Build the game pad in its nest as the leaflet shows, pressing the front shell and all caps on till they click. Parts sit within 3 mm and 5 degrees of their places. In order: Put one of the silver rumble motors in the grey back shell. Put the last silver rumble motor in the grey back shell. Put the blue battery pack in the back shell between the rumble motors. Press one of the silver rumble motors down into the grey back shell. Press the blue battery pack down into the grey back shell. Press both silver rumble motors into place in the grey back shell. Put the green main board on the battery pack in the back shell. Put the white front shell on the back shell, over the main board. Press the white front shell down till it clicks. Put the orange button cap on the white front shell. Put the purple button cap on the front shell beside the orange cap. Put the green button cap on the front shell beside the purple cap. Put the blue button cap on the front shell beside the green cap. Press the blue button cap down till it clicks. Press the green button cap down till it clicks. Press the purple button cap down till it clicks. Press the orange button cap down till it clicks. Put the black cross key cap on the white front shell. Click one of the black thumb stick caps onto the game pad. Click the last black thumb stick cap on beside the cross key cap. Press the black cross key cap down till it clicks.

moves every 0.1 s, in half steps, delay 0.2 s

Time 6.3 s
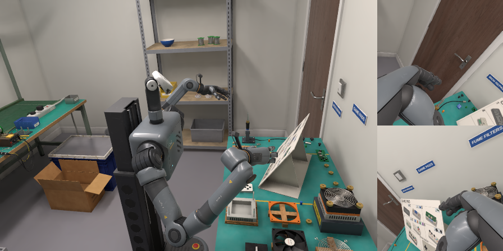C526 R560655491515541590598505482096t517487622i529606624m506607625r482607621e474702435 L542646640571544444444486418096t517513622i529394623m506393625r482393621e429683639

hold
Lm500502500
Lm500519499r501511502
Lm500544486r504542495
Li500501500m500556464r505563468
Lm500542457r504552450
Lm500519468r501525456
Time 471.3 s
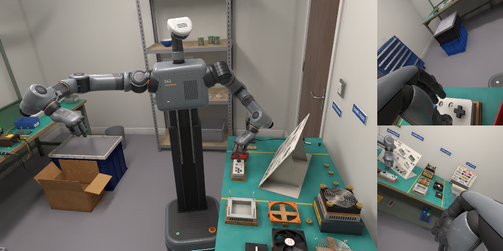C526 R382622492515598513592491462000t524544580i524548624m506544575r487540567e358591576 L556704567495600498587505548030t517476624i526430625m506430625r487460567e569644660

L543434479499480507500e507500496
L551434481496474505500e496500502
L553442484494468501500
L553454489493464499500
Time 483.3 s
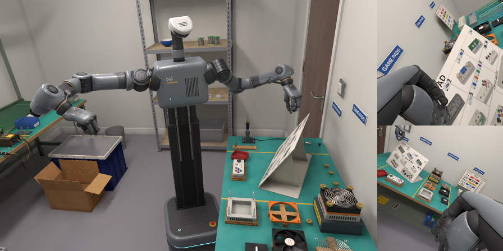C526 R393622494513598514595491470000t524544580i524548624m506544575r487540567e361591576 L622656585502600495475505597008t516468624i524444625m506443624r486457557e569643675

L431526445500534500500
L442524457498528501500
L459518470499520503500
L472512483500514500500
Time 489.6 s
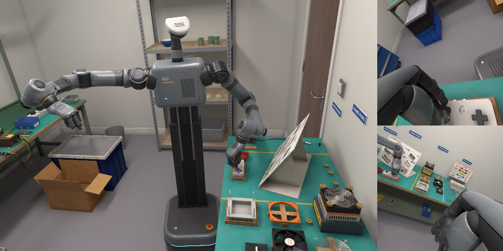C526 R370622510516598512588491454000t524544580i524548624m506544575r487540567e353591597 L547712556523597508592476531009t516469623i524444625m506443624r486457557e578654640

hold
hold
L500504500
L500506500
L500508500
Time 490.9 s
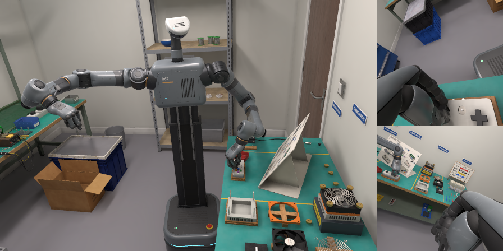C526 R370622511516598511588491454000t524544580i524548624m506544575r487540567e353591597 L547713556523597507592476531009t517469624i524444625m506443624r486457557e577655640

L495502498
L495502498499500503500
L501502502496500514500t501491498
L507500505492500527500t501493498i500505498
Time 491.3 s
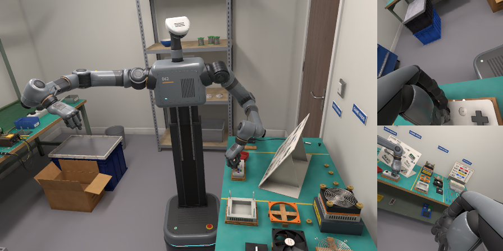C526 R370622510516598512588491454000t524544580i524548624m506544575r487540567e353591597 L546713555521598507592478531009t517468624i524444625m506443624r486457557e577655640

L512500505489500534500t501492498i500506498
L514502504490500531500t502491498
L510502501492500523500t502490497i499506498m500503499
L505502502493500513500t502493498i500505498m500502499
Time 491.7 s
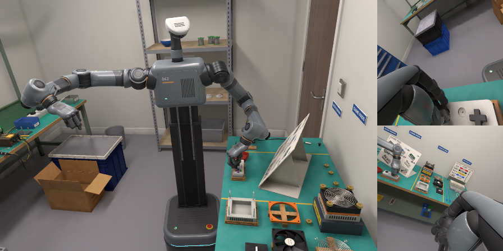C526 R370622511516598511588491454000t524544580i524548624m506544575r487540567e353591597 L548714556501600501595499532009t516469624i524444625m506443624r486457557e574655645

L503502501t501493498
hold
hold
hold
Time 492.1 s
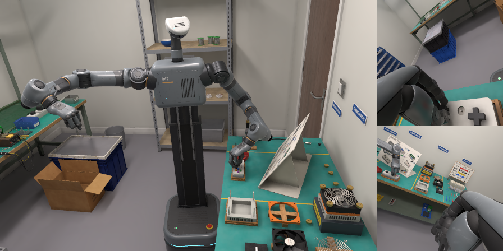C526 R370622511516598512588491454000t524544580i524548624m506544575r487540567e353591597 L548714556495600498595505532009t516469624i524444624m506443624r486457557e573655646

L500500500501500502500
L500502500t502490497i500506498m500503499r500501501
L500504500t503481494i499510496m500507497r500501502
L500506500t504472489i499515494m500512495r500500501
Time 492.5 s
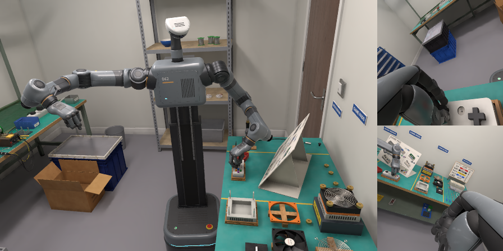C526 R370622511516598512588491454000t524544580i524548624m506544575r487540567e353591597 L548714556495600498595506532009t516468624i524444624m506443624r486457557e573655646

Lt505469486i499517492m500513493
Lt505466484i498519491m500515492r500499499
Lt506463482i498521490m500517491
Lr500500499
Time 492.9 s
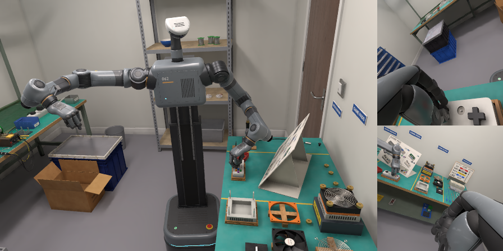C526 R370622511516598511588491454000t524544580i524548624m506544575r487540567e353591597 L548714556494600498595506532006t516467623i524445624m506444624r486457557e573655646

L501506502
L501510502
L503516501
L503518501
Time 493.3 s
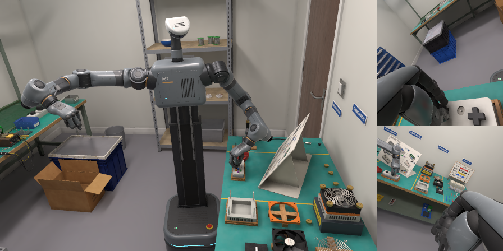C526 R370622511516598511588491454000t524544580i524548624m506544575r487540567e353591597 L548714556494600498595506532006t516467623i524445624m506444624r486457557e572655646

L503520501
L503520501
Lt506462481i498519491m500518490
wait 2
L503524501
L503530501
L503532501
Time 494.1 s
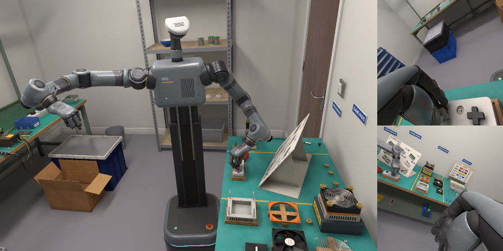C526 R370622511516598511588491454000t524544580i524548624m506544575r487540567e353591597 L548715556494600497595506532006t516467623i524445624m506444624r486457557e572656646

L504536503
hold
L504536503504500498500
hold
hold
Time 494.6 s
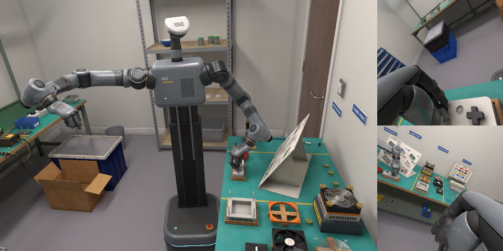C526 R370622511516598511588491454000t524544580i524548624m506544575r487540567e353591597 L548715556494600497595506532006t516467623i524445624m506444624r486457557e572656646

L504526503
L503518501
L503510501
L503504501
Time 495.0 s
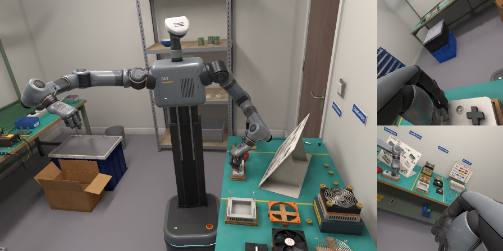C526 R370622511516598511588491454000t524544580i524548624m506544575r487540567e353591597 L548715556495600497595506532006t516467623i524445624m506444624r486457557e573655646

L501504502
R502498499
hold
R502500499
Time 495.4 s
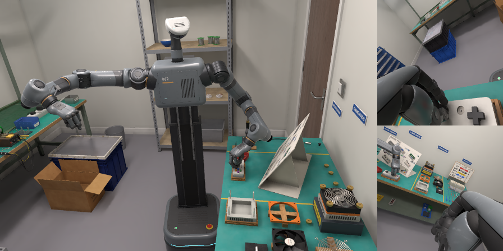C526 R370622511516598511588491454000t524544580i524548624m506544575r487540567e353591597 L548714556495600498595505532006t516466623i524445624m506443624r486457557e573655646

L503504501t505471487i499515493m500514492
Lt501490497i500505498m500505498
L504504500t500501500i500499500m500499500
Lt500501500i500499500m500499500
Lt500502500i500499500m500499500
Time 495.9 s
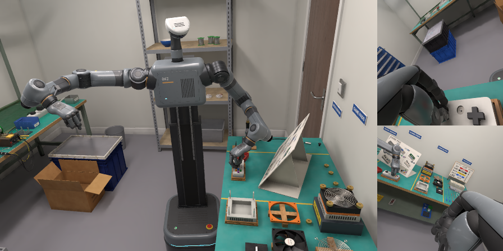C526 R370622510516598511588491454000t524544580i524548624m506544575r487540567e353591597 L548714556495600498595505532008t516467623i524444625m506442625r486457557e573655646

Lt500502500i500498500m500498500
L500500500t500505500i501493500m500494500r500501501
L500488500t501505500i501491500m500492500r500501505e496502502
L500474500t501502500i501492499r500503506
R499500503 L500462500i500497500m500498500r500502507
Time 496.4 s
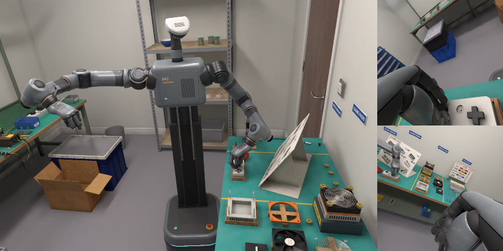C526 R370622510516598512588491454000t524544580i524548624m506544575r487540567e353591597 L549714556495600498595505532017t516471623i525439625m506437625r487458557e573655646

L500456500r500501505
L498462501m500501500
L498474501r500500502
L500486500
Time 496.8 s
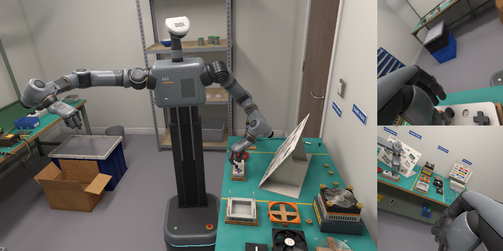C526 R370622511516598511588491454000t524544580i524548624m506544575r487540567e353591597 L548705556495600498595505532022t517472623i525434625m506434625r487460565e574654647

Lr500500501
hold
hold
L503480501500498500500t500504500i500496500m500496500
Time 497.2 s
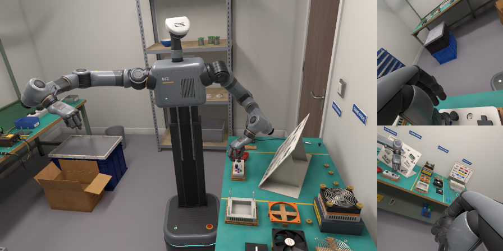C526 R370622511516598512588491454000t524544580i524548624m506544575r487540567e353591597 L548703556495600498595505532022t517472623i525434625m506434625r487460567e575653647

L508456502499496498500
L515432506500492496500
R500500500 L522418506500490496500e510480515
L529406511498486496500e508478518
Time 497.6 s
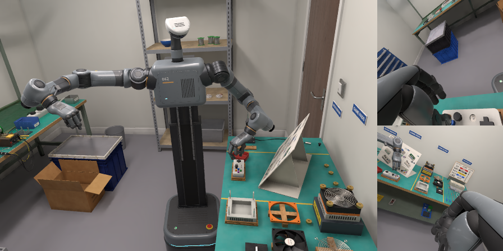C526 R370622511516598512588491454000t524544580i524548624m506544575r487540567e353591597 L550695557497600498594504535029t516476623i526430625m506430625r487460567e577651648

L535402517498484496500e506476524
L541404525498480496500
L548408529495478496500
L557418537495476496500
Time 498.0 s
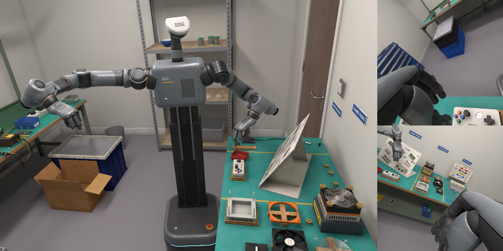C526 R370622511516598512588491454000t524544580i524548624m506544575r487540567e353591597 L557674560500600496589502545030t516476623i526430625m506430625r487460567e578645654

L565426547495472498500
L573440553493468499500
L578454560493466499500e446490551
L584470566492466498500e433512537
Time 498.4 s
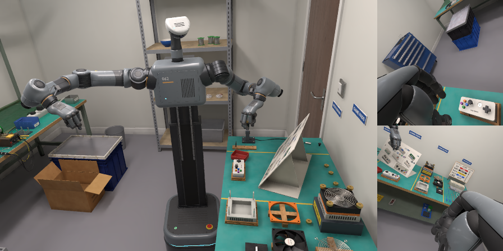C526 R370622511516598512588491454000t524544580i524548624m506544575r487540567e353591597 L570658569503600491578503562030t516476623i526430625m506430625r487460567e572641664

L584484570492466498500e427526522
L584498570491466500500e428520519
L584510570491466500500e437508519
L585518572490466499500
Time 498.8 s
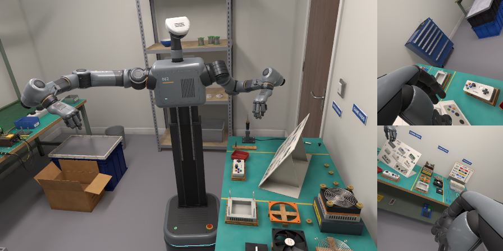C526 R370622511516598511588491454000t524544580i524548624m506544575r487540567e353591597 L588653583506599485560508579030t516476623i526430625m506430625r487460567e557644670

L583522573490468499500
L583524568492468498500
L584526566494466497500
L584528561494464497500
